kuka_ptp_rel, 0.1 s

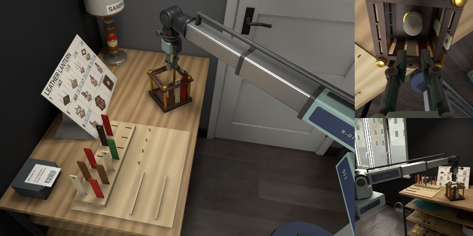R joints 33 95 220 220 0 -95 7, 800 -491 207, 0 0 -100, -64 -77 0, 22. Torso joints 626. Base. Camera 604 458 917, 12 -66 -74, -98 -19 1

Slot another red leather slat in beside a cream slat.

PTP_REL {A1 -1.52, A2 0.01, A3 1.0, A4 1.0, A5 -0.16, A6 0.05, A7 -1.14}
